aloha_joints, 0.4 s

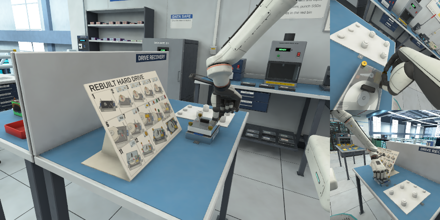R joints 10 22 120 -70 59 112, 509 -221 53, 0 -4 -100, -13 -99 4, 1, tips 25 50 154, 26 82 157, 9 62 96, -14 58 85, -30 58 77. Torso joints 590. Base. Camera 341 657 369, 43 -85 -31, -88 -47 4
[0.172, 0.379, 2.100, -1.230, 1.038, 1.959, 0.00, 0.025, 0.050, 0.154, 0.026, 0.082, 0.157, 0.009, 0.062, 0.096, -0.014, 0.058, 0.085, -0.030, 0.058, 0.077, 0.590, 0.000, 0.000, 0.000]

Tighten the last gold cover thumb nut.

[0.222, 0.635, 1.672, -0.964, 1.647, 2.089, 0.00, 0.027, 0.069, 0.145, 0.030, 0.065, 0.146, 0.009, 0.063, 0.091, -0.014, 0.059, 0.080, -0.030, 0.059, 0.073, 0.590, 0.000, 0.000, 0.000]
